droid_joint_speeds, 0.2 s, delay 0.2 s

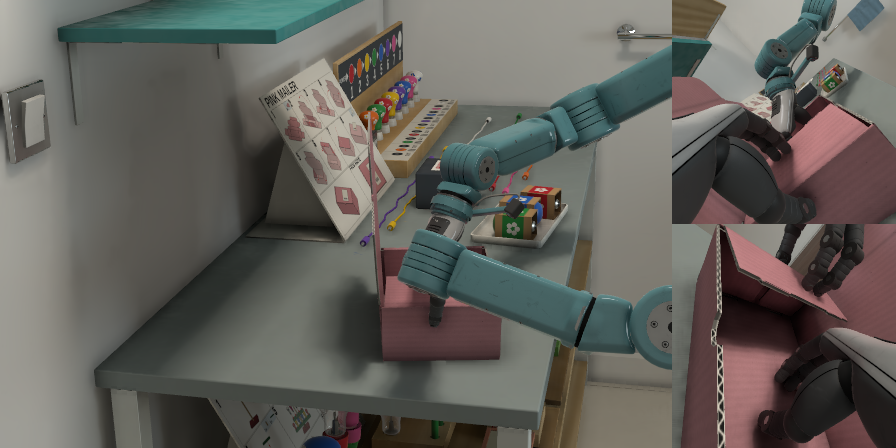R joints 61 24 -74 84 59 -50 -2, 513 -22 17, 1 0 -100, 52 85 0, 36, tips 16 23 124, 21 74 125, 4 74 125. L joints 31 20 -14 85 85 -76 -67, 500 106 86, 10 -49 -86, -16 85 -50, 56, tips 15 -11 124, 21 -81 126, 4 -83 125. Torso joints 322. Base. Camera 331 1531 653, 20 -93 -30, -98 -20 -3

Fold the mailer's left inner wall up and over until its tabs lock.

[0.00, 0.00, 0.00, 0.00, 0.00, 0.00, 0.00, 0.52, -0.002, -0.007, 0.000, 0.000, 0.000, 0.000, 0.000, 0.000, 0.000, 0.03, 0.07, -0.26, 0.29, -0.54, 0.07, 0.27, 0.46, 0.000, 0.000, 0.000, 0.000, 0.012, 0.000, 0.000, 0.011, 0.000, 0.000, 0.000, 0.000, 0.00]
